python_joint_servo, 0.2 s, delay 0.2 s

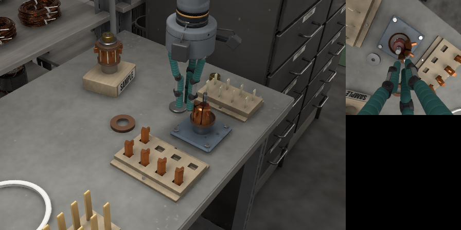R joints -18 5 37 95 -15 56 -72, 597 136 96, 0 0 -100, -94 35 0, 13. Torso joints 735. Camera 247 849 689, 37 -69 -62, -86 -50 4
arm.servo_j([-0.310, 0.090, 0.643, 1.658, -0.256, 0.983, -1.262])
arm.gripper.move(0.013)
torso.move(0.735)

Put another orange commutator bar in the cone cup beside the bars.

arm.servo_j([-0.370, 0.144, 0.650, 1.558, -0.300, 1.094, -0.862])
arm.gripper.move(0.016)
